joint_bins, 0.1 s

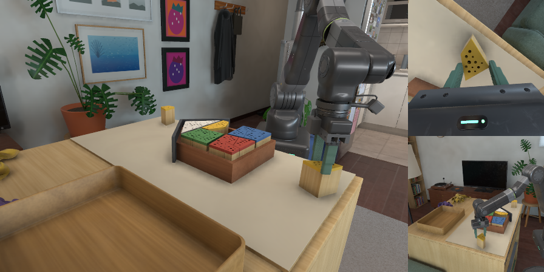R joints -20 42 70 0 68 -88, 615 136 91, 0 0 -100, 95 32 0, 52. Torso joints 433. Base. Camera 1226 74 354, -87 -34 -35, -37 93 2

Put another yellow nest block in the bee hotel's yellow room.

131 122 131 128 132 121 97 128 128 128 128
